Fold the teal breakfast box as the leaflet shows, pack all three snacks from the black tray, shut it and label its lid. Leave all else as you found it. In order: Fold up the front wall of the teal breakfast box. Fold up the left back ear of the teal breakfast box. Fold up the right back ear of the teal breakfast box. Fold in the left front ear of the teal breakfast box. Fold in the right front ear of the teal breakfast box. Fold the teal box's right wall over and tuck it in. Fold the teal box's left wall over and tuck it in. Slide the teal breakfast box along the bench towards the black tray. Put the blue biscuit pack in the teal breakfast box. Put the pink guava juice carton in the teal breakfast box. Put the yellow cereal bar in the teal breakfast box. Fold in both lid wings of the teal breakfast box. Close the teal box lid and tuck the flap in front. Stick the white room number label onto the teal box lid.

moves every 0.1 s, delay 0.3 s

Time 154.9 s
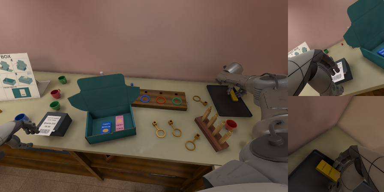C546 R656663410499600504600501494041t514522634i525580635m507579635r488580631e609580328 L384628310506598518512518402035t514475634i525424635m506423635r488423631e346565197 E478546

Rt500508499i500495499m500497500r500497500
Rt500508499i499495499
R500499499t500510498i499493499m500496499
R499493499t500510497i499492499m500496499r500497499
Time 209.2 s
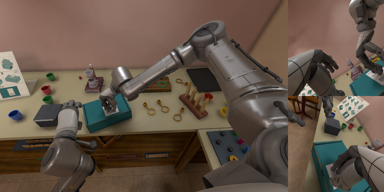C546 R455639357510599486410515541015t516535634i525566635m506566636r489566631e554548354 L428619333479574563519567428059t512487634i525412635m506411636r489411632e405643217 E478546

hold
L501499497
hold
hold
hold
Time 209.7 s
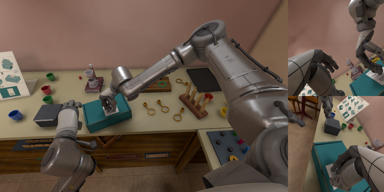C546 R455639357510599486410515541014t516535634i525565635m506566635r489566631e554548354 L428619333479574563519567428059t512487634i525412635m506411636r489411632e405643217 E478546

R520490507501504504500t500498500i500503500m500503500r500502500
R540481514502509508500t499494500i500506500m500506500r500506500 L500499499
R550477516503511510500t499491500i500509500m500509500r500509500
R551477515503510510500t498489500i500511500m500510500r500511500e564500483
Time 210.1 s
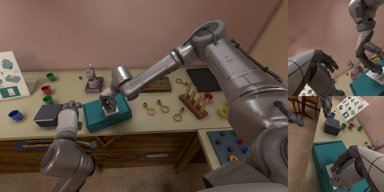C546 R455639357510599486410515541014t516535634i525565635m506566635r489566631e554548354 L428619332479574563519567428059t512487634i525412635m506411636r489411632e405643217 E478546

R549478515503510510500e561498479
R547478516502510510500r500504500e557499475
R547478516502510509500i500501500e555498472
R545480514503510509500e547496472 Le499500501
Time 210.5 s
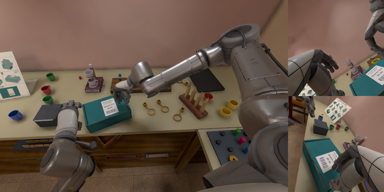C546 R473630363495599490416501554031t515527634i525574635m506575635r488575631e580548349 L428619332479574563519567428059t512487634i525412635m506411636r489411632e404643217 E478546

R528487508502506506500e527495482
R510494502e509497494
Re499501500
hold
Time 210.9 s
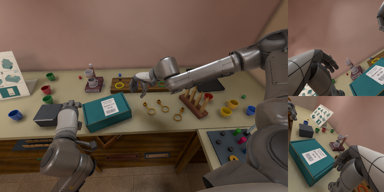C546 R492621371480598496426487566039t514523634i525579635m506578635r488579631e604547337 L428619332479574563519567428059t512487634i525412635m506411636r489411632e404643217 E478546

hold
hold
hold
hold
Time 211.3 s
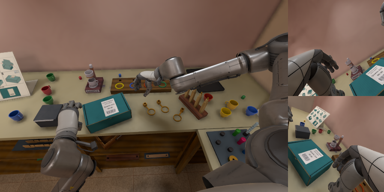C546 R495621372478597496427486567040t514522634i525579635m506578635r488579631e606547336 L428620332479574563519567428059t512487634i525412635m506411636r489411632e405643216 E478546

hold
hold
hold
hold
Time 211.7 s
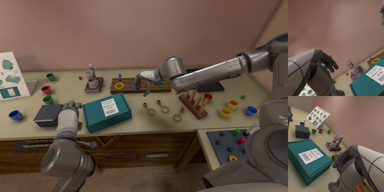C546 R495621372478597496427486567040t514522634i525579635m506578635r488579631e606547336 L428620332479574563519567428059t512487634i525412635m506411636r489411632e404643217 E478546

hold
hold
hold
hold
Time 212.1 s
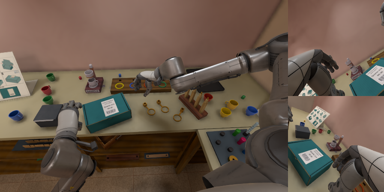C546 R495621372478597496427486567040t514522634i525579635m506578635r488579631e606547336 L428620332479574563519567428059t512487634i525412635m506411636r489411632e404643216 E478546

hold
hold
hold
hold
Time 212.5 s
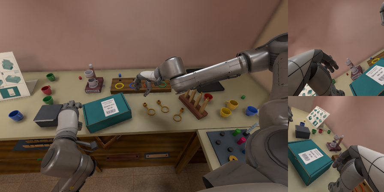C546 R495621372478597496427486567040t514522634i525579635m506578635r488579631e606547336 L428620332479574563519567428059t512487634i525412635m506411636r489411632e404643216 E478546

done
